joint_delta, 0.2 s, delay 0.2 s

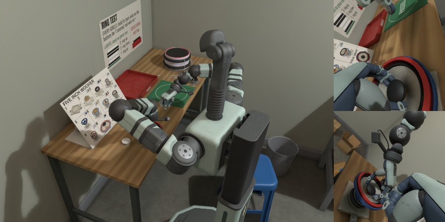R joints 104 75 78 119 36 -30 -108, 421 -173 159, 7 33 -94, 20 92 34, 0, tips 18 37 68, 14 40 105, 5 36 62, -9 34 56. L joints 113 7 63 112 45 20 -23, 442 -62 78, -2 0 -100, -82 57 2, 41, tips 13 -12 104, 20 -65 105, 5 -65 105, -8 -37 47. Torso joints 689. Base. Camera -297 824 1089, 46 -65 -61, -81 -58 1

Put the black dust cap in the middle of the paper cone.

R501501500501500501501500t500500500i499502501m500500500r500500501 L529514514513509477509510t500506500i500495501m500498500r500500500 B500500500
